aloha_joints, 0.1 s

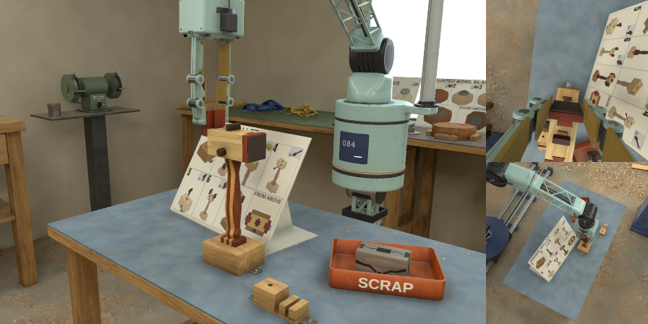R joints -7 51 63 0 64 -83, 1018 128 337, 4 0 -100, -100 0 -4, 55. Torso joints 165. Base. Camera 1706 853 463, -72 -66 -23, -68 74 0
[-0.130, 0.895, 1.092, -0.006, 1.116, -1.441, 0.31, 0.165, 0.000, 0.000, 0.000]

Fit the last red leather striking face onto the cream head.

[-0.128, 0.925, 1.052, 0.000, 1.158, -1.446, 0.25, 0.165, 0.000, 0.000, 0.000]
